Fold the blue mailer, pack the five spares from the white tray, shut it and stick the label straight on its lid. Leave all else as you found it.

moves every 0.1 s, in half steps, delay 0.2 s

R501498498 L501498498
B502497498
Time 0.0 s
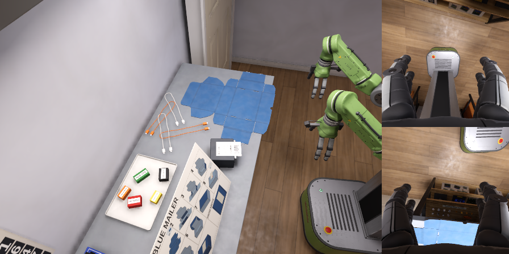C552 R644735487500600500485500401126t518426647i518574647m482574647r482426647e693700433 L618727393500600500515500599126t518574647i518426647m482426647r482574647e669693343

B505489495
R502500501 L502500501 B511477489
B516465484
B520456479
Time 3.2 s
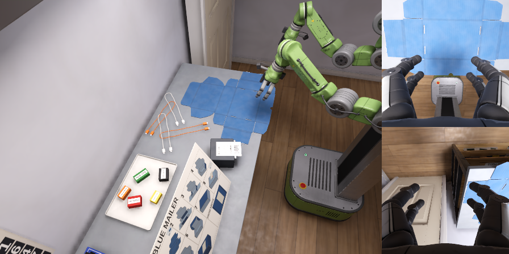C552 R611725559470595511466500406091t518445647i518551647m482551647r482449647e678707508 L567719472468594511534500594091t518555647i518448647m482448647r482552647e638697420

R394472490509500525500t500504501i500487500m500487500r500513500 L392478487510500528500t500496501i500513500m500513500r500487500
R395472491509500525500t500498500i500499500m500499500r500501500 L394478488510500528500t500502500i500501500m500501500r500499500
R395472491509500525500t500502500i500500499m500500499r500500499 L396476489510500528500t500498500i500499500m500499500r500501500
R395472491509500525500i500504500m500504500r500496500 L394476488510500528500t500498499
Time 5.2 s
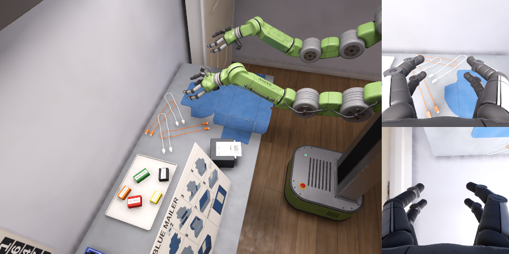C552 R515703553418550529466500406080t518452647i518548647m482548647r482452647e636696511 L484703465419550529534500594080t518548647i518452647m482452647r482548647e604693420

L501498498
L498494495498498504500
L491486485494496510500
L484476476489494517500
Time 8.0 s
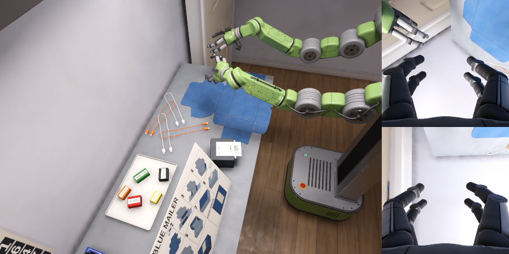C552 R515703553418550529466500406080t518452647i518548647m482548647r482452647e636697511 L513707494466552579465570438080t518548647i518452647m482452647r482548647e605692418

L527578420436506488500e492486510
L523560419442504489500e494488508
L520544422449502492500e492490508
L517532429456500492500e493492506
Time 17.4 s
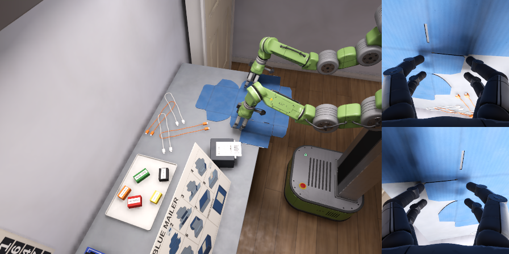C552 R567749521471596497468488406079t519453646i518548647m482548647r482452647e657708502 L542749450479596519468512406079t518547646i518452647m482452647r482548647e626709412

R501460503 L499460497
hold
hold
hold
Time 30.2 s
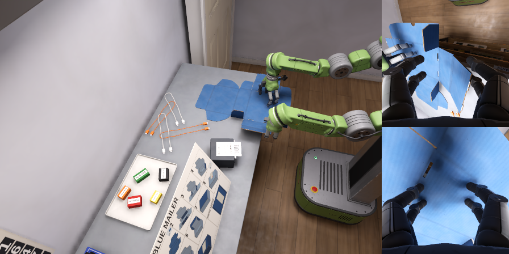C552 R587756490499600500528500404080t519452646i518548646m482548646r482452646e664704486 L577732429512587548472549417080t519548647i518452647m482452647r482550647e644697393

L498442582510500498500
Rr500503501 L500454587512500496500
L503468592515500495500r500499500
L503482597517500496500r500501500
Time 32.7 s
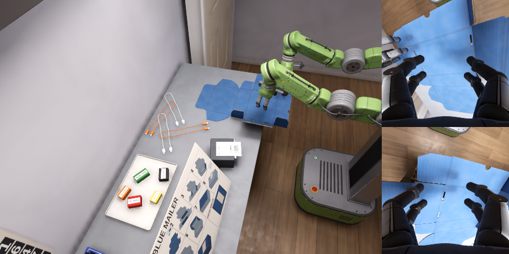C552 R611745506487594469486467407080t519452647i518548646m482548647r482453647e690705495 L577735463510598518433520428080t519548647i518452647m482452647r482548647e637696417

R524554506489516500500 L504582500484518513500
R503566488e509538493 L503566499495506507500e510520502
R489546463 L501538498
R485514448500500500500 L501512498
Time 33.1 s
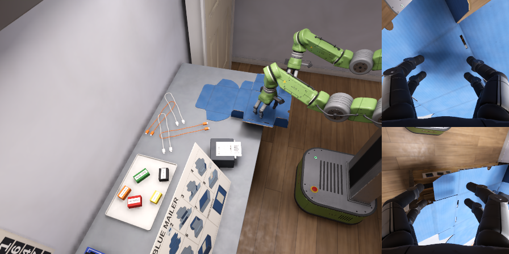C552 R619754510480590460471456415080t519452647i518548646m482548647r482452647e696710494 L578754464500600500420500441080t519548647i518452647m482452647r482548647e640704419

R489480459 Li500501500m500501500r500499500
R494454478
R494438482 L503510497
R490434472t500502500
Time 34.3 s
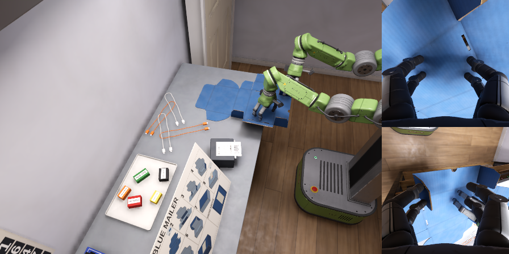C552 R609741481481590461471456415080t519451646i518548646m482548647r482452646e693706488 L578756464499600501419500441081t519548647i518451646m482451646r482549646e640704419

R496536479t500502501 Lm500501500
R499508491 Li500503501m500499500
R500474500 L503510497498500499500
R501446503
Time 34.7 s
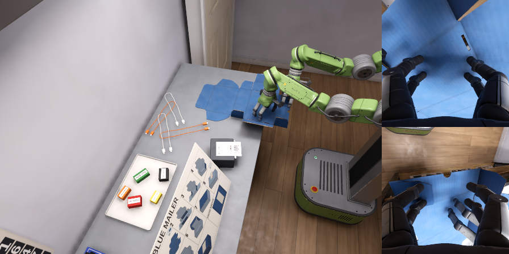C552 R607749474481590460471456415079t519453647i518548646m482548647r482452646e694709487 L578755464499600501419500441081t519548647i518451646m482453646r482548647e640704419

R500426504t500499499
R501420507 Li500504501e503524499
R504436532500500500500 Le503524499
R504456562501500503500
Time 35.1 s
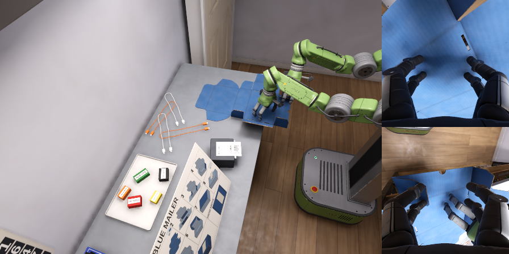C552 R607737475480590460471456415079t519453647i518548646m482548647r482452646e692703487 L578755464499600500419500441081t519548647i518451647m482452646r482548647e640705420

R506476589500502504500
R506486594e491496527
R505494561502502501500
R501498522502500501500 Li500505500
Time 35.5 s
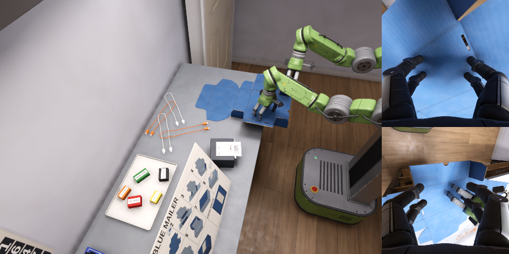C552 R608729490478589461471455415080t519452646i518548646m482548647r482452646e690700492 L578755464499600500419500441081t519548647i518451647m482452646r482548647e640706420

hold
Lr500498500
hold
Li500505501
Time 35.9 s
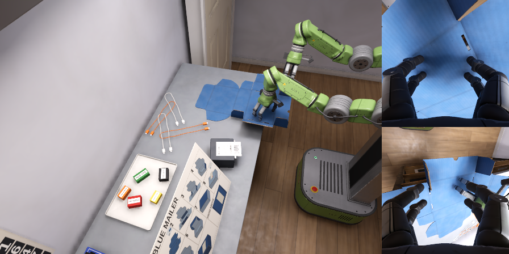C552 R609728495477589461471455415080t519452646i518548646m482548647r482452646e690700493 L578755464499600500419500441081t519548647i518451646m482452646r482548647e640706420

R501502498
R499502497
hold
Li500506501
R501500498 Lr500497501
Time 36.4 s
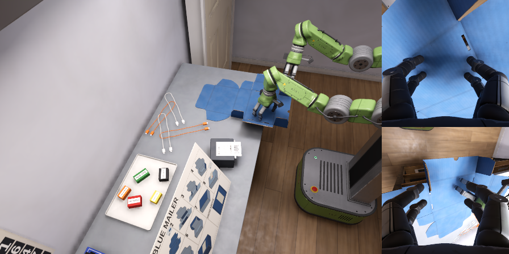C552 R608729495477589461471456415080t519452646i518548646m482548647r482452646e690700493 L578755464500600500419500441081t519548647i518451646m482452646r482548647e640706420

hold
R482502512502502501500 L503510497499500502500
R450506537502502505500 L504510495500500504500r500497500
R424506557501504507500 L504510495502500510500
R416508565503506508500 L506512496505500515500
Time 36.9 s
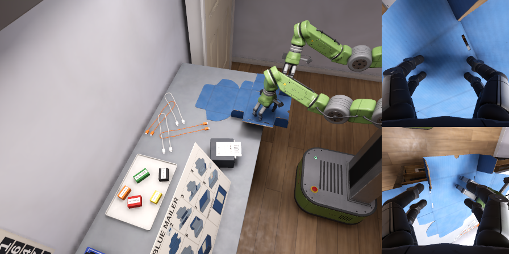C552 R604730498476589462471456415080t519452646i518548646m482548647r482452646e686700495 L578755464498600501419499441080t519548647i518452647m482452646r482549647e641707419

R416506565505506509500 L506512496504500517500
R418506565504506510500 L506512496504500517500
R416506565504506510500 L506512496506500518500i500507500
R416508565504506510500 L506512496506500518500
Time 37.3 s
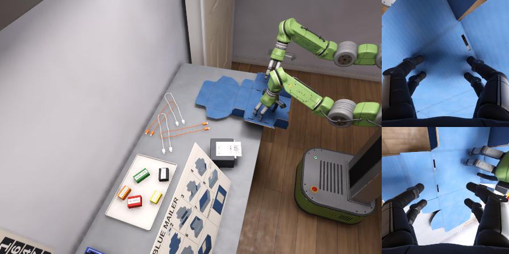C552 R586731512471588464471456415080t519452646i518548646m482548647r482452646e671697503 L578755464487599505420492441081t519548647i518451647m482452646r482548646e646711416

R421512560505506509500 L506512496505500519500
R431520551505506509500 L504512495503498519500i500507501
R450534537 L503512497503498514500r500496501
R470552520
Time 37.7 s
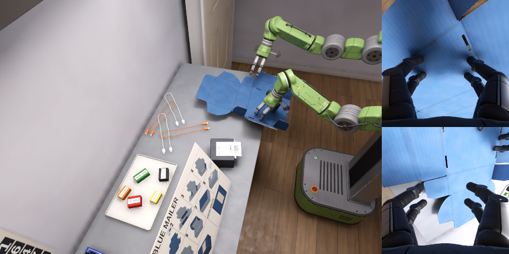C552 R569734525465587466471455415080t519452646i518548646m482548646r482452646e659692511 L579755463475596509421485440080t519548647i518452646m482452646r482548646e653716412

R484562502503502503500
R491562490 Lm500500501
R492546473 Lr500496500
R488520456501502503500
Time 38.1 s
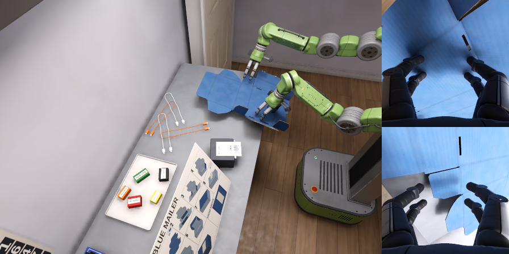C552 R565746526464587467471456415080t519452646i518548646m482548647r482452646e656694512 L579755463472596510422483440080t519548647i518452646m482452646r482548647e654717412

R486502455500500500500 L497514497497500497500
R492496473 L496514498493500486500i500506501
R493492486497498497500 L494514500491498479500
R497494492498498495500 L494514500490498476500i500506501
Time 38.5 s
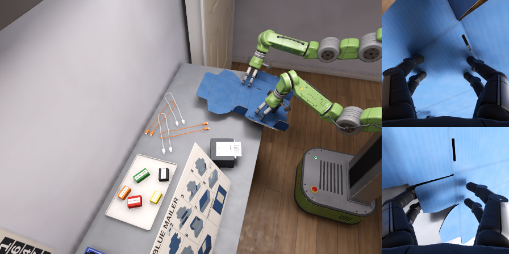C552 R563748519464587467471456415081t519451646i518548646m482548646r482452646e656696509 L579755464477597509421486441080t519548647i518452646m482452647r482547647e652715413

R497492492499498493500t500502501 L494514498490500476500
R497492492499498493500 L496514498489500476500
R492480484498498495500 L499512497491498481500
R488466467500498496500 L502512496496498490500r500498501
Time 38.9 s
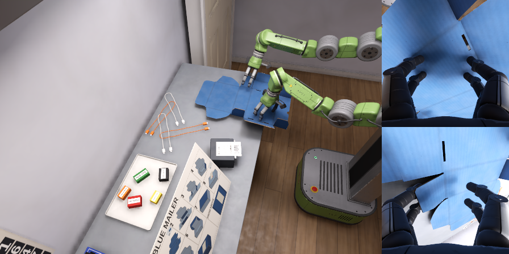C552 R562747517468588465470456415080t519452647i518548646m482548647r482452646e653692509 L578755464495600502419497441080t519548647i518452647m482452647r482547646e643708418

R482458449499498497500
R481466438 L504510495498500499500
R477484430 Lr500499501
R478506428 Lm500499500
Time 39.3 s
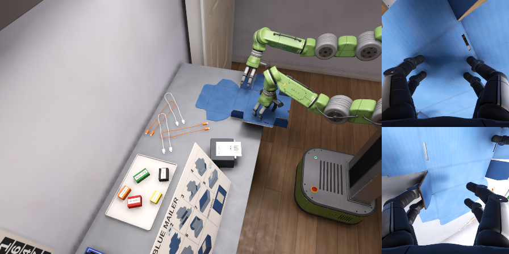C552 R558740508470588464470456415080t519451647i518548646m482548646r482452646e650689506 L578755464499600501419500441079t519548647i518453647m482452647r482547647e640706419

R480526435
R482546445500500500500 Lm500499499r500499500
R488528460t500502499
R497482481501502503500
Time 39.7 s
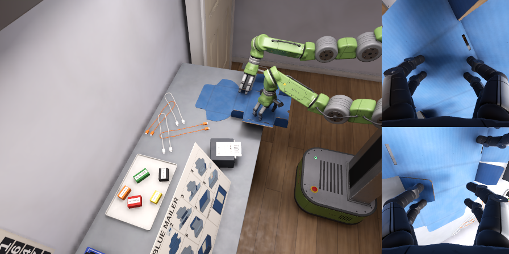C552 R554745495471589464470456415080t519452647i518548646m482548646r482452646e647689499 L578755464499600501419500441079t519548647i518453647m482452647r482547647e640706419

R502440496501502507500 Li500505500
R506422502501502507500
R517430522
R537454550498498495500t500499500 Li500504501r500499500
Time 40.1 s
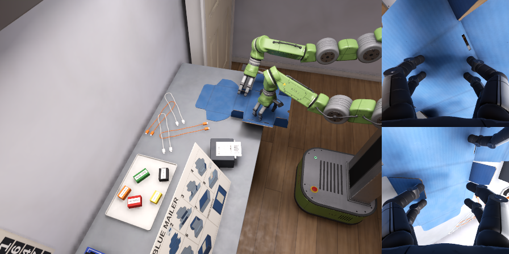C552 R553736493467588465471456415079t519453646i518548646m482548647r482452646e649689498 L578755464500600501419500441079t519548647i518453647m482452646r482548647e640706419

R553476574496496490500
R562488585496494488500
R553494570496494488500 Lr500500501
R528498536
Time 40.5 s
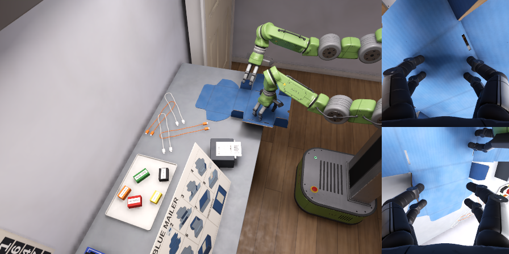C552 R563729506472589463470456415079t519452646i518548646m482548646r482452646e653686504 L578755464500600501419500441080t519548647i518452647m482452646r482547646e640706419

L502510494
Li500503500
R501500498
R522506509 Lr500501500
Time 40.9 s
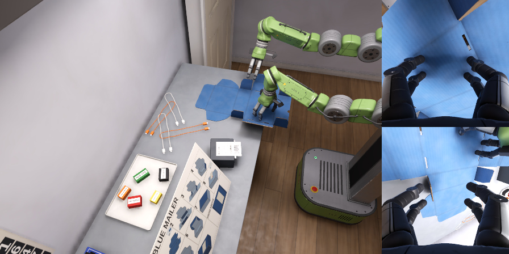C552 R567729511475589462470456415079t519452646i518548646m482548647r482452646e654685507 L578755464499600501419500441079t519548647i518453647m482452646r482547647e640706419

R562514528498498499500e542536509 Le500502500
R591522541494498498500
R601524544494498498500
R601524544494498498500 Li500503501
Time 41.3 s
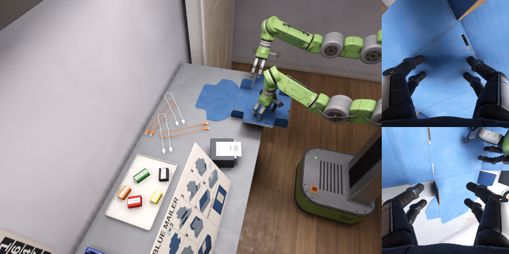C552 R578731516476589461470455416079t519452646i518548646m482548647r482452646e662691508 L578755464499600500419500441080t519548647i518452646m482452646r482547647e640706419

R601524544494496498500 Lr500501500
R601524544493496495500
R599524544493496495500
R590530540
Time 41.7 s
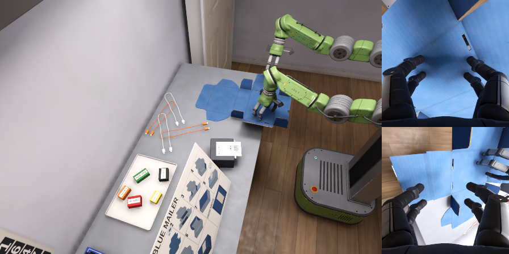C552 R599736526477587457471452417079t519452646i518548646m482548646r482452646e676696510 L578755464499600501419500441079t519548647i518453646m482452646r482548646e640706419

R576542532497498497500 Lr500502500
R552558520497498497500 Li500502501
R524572506
R504574491
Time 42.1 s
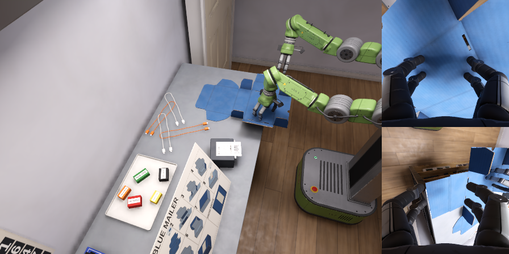C552 R615745533479586454472450418079t519452646i518548646m482548646r482452646e685701510 L578755464500600501419500441079t519548647i518453646m482452646r482548646e640706419

R494558474
R489526463
R487488458 Lr500502501
R488450462 Li500501501
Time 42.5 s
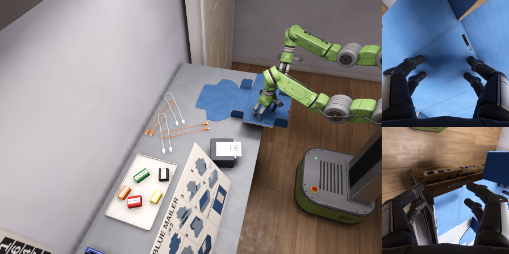C552 R614757529480586454472450418079t519452646i518548646m482548647r482452646e686707507 L578755464500600500419500441080t519548647i518453647m482452646r482548646e640706419

R490420472
R487408475
R476408468e480456500
R466412462e474458500 Le502508501
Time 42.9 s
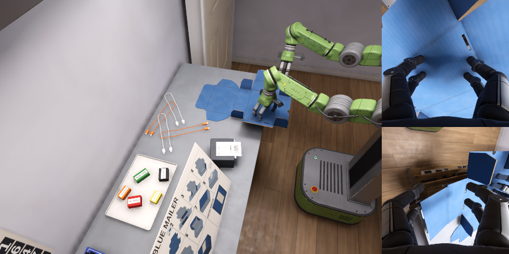C552 R612743522479587455471450418079t519452646i518548646m482548647r482451646e686701505 L578755464499600500419500441079t519548647i518453647m482452646r482548647e640706420

R458418456e468458498 Li500500501
R453428448496498500500r500502500
R450438438493498501500r500503500 Lr500503500
R448448433490500504500r500502500
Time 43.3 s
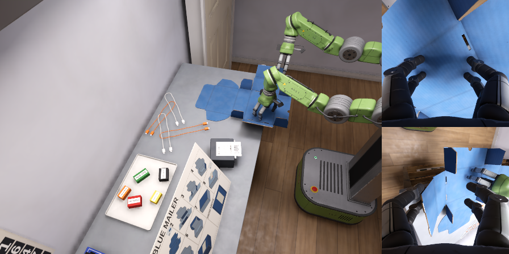C552 R603726513480586454472449419080t519452646i518548646m482548647r482451646e680692504 L578755464500600501419500441079t519548647i518453647m482452646r482548647e640706420

R447458426487500505500t500501501
R444474422484500506500
R443490420484500506500
R451500432487500505500 Li500499501
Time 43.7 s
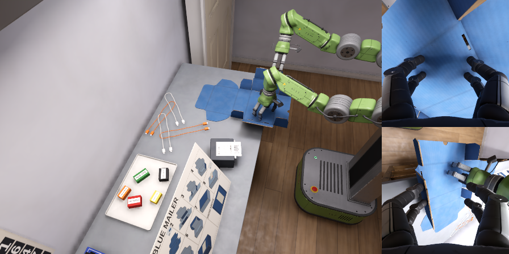C552 R592717498478581446473442423081t519451647i518548646m482548646r482452646e673689502 L578755464500600501419500441079t519548647i518453647m482452646r482548647e640706420

R467504454491500505500r500500501
R487486484499502502500t499502500r500499500 Li500499500
R509448515507502499500
R518438525510500498500
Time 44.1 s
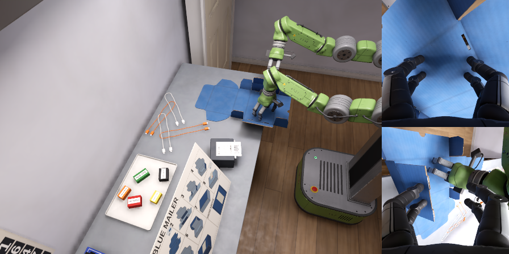C552 R584716488476578442474437427080t519451647i518548646m482548647r482452647e669689500 L578755464500600501419500441080t519548647i518452647m482452646r482548647e640706420

R511464515507500499500
Rt501500500 Lr500502500
Rt501499500
hold
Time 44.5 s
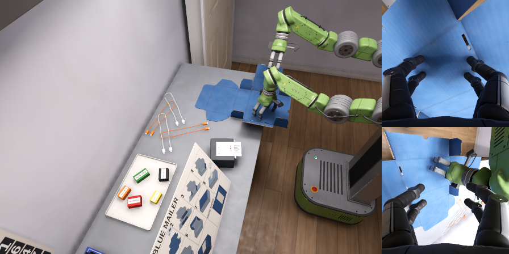C552 R586708492477581446473441424079t518453647i518548646m482548647r482452647e669684500 L578755464499600501419500441080t519548647i518452646m482452646r482548647e640706419

hold
R516514498520474509500 L491492501498482499500
R530528500543448516500 L478478506498462499500
R537534500551438519500 L461476514499448502500r500500499
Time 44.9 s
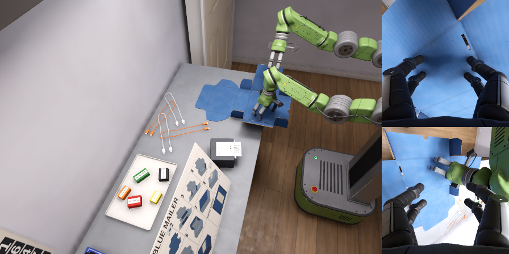C552 R587710492478583448480445419080t519452647i518548646m482548647r482452647e669684500 L577755464500600500422500437080t519548647i518452647m482452646r482549647e639705420

R539534499551438519500e522522468 L456488516501440503500r500499500
R540534497553438518500e536522465 L456496516501438503500
R540534497553438518500 L463504515502444501500
R540534497551438519500 L477518508500464500500r500499500
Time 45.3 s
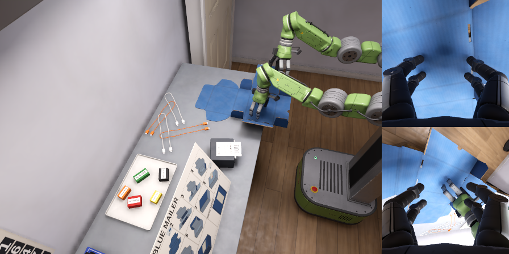C552 R595718493483595474527479406080t519452647i518548646m482548646r482451646e675689493 L568753467500600499454499411081t519548647i518451647m482452646r482549646e632698424

R540536497551438519500e552562470 L490532502e490492504
R541544496549440518500 L500524500501498503500
R541552489545442517500 Lm500500501
R541568476536446513500
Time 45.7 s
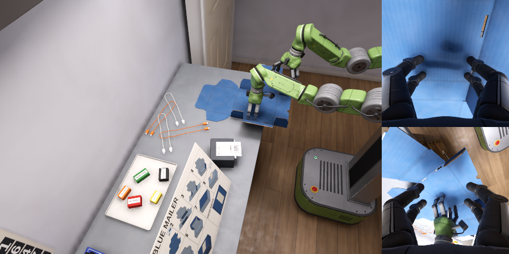C552 R603726493475597501566518427080t519452647i518548646m482548646r482451646e686702486 L564756469499600500469500405081t519548647i518451646m482452646r482548646e629695426

R541580465528450510500 L504516495498500499500i500501501
R537588463523458507500
R529590467517466507500 Lm500501500r500499501
R512588481509480504500
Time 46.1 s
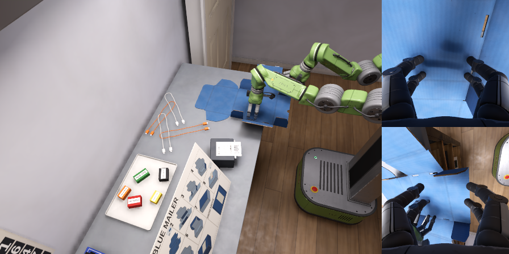C552 R612742487464593512584538462080t519452647i518548646m482548647r482451646e703718483 L564756469499600501469501405081t519548647i518451646m482451647r482548646e629695426

R495582496502492501500 L505516498
R470554509500498500500
R453518515 Li500502501m500501500
R463484511498500499500
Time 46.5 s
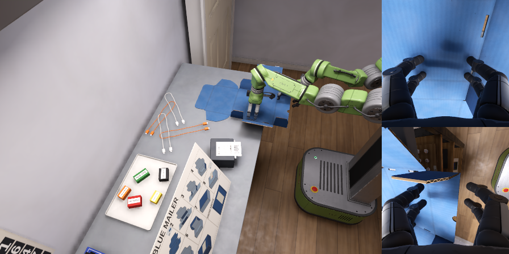C552 R611758486462592512587540472080t519452647i518548646m482548647r482451646e708723483 L564755469499600501469500405080t519548647i518452646m482452647r482549646e628695426

R480460507498500495500
R481448505495500487500 Lr500498501
R471446507492502477500m500499500 Le504514500
R459450511490502468500i500497501
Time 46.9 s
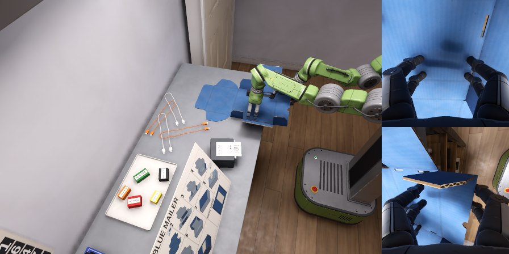C552 R605753487466593511589536471082t519452647i518550646m482550646r482451646e699720483 L564755469499600501469500405080t519548647i518452646m482452647r482549647e628695426

R446458514486500461500m500496501
R440470518486500461500i500494501m500495501
R443478517489500465500m500494501 Lr500497500
R465486511493502480500i500493500m500493500
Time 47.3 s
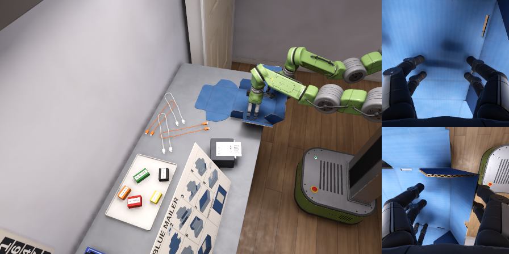C552 R596745490491600502595509470084t519452647i518552646m482552646r482451646e675707485 L564755469499600501470500405080t519548647i518452646m482452647r482549647e628696426

Ri500492500m500493500
R498494499m500493500
R498494499500500500500i500493500 Lm500499500r500497501
R498494499m500494500
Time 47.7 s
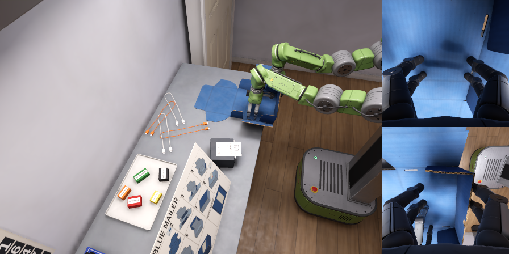C552 R592744492500600499595500469081t519452647i518549647m482549647r482451646e667701487 L564756469499600501470500405080t519548647i518452646m482452647r482549646e629696426

hold
hold
R501462498502500505500 Lt500498500i500504501m500503500r500496500
R501432498503506508500 L509510495t500492500i500509500m500509500r500491500
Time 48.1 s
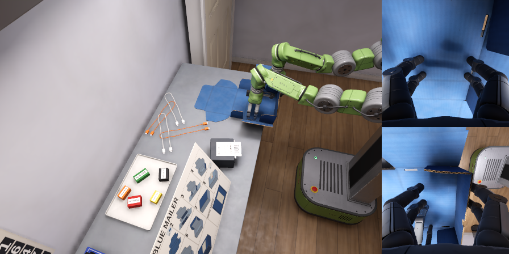C552 R592744492500600499595500469079t519452647i518547647m482548647r482451646e666701487 L564755469499600501470500405081t519548647i518451646m482452647r482548647e629696426

R493446497501530507500 L507482494t500489500i500512500m500512500r500488500
R484482496499556502500i500498500m500498500 L504446495498500499500i500512500m500512500r500488500
R476508494498576499500i500503500m500503500 L494414498t500490500i500512500m500511500r500488500
R473518493498584499500i500504500m500504500 L487410495499498502500t500497500i500505500m500505500r500495500
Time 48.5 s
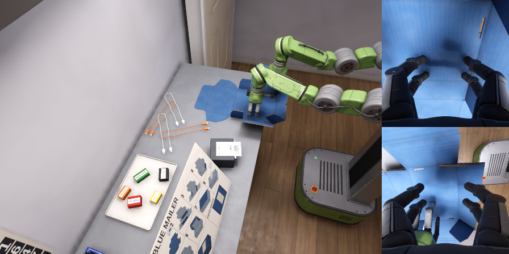C552 R590735491496600501587504450075t519452647i518543647m482544647r482451646e666696486 L564751469499600500470500405061t519538647i518461646m482462647r482539647e629694426

R473522491498588499500i500504500 L468432484501498503500t500487497i500519496m500518496r500481496
R473522491498588499500 L446458473500500504500t500497500i500503500m500502500r500497500
R473524493498588499500 L429480463502500505500t500491498i500511498m500511498r500489498
R472524495498586499500 L421492460501500507500t500503501i500495502m500494502r500506502
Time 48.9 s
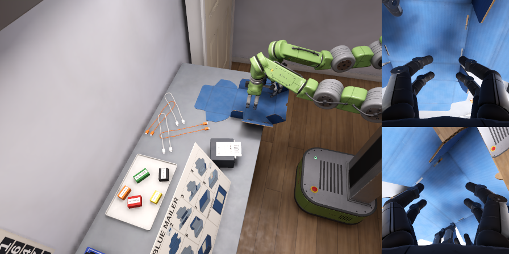C552 R584740490498600501540502408079t519452647i518547647m482547647r482451646e661692486 L557737466497600500471500404037t519528645i518475645m482475645r482525645e624686426

R473524493497582501500 L438510467501500507500t500502501i500496501
R477528493497574501500 L461524479
R488538497497548501500 L487538490500500504500
R496546498499522502500 L499540497
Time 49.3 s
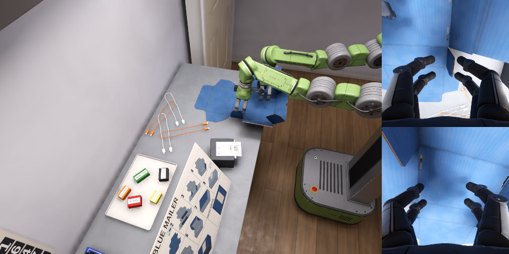C552 R578746488500600500480500402080t519452647i518547647m482547647r482451646e655688486 L543739459494600501471500404043t519530647i518471646m482471647r482530647e616682424

R502552501 L504528500
R502550501
R504532500
R507518499500500500500r500501500
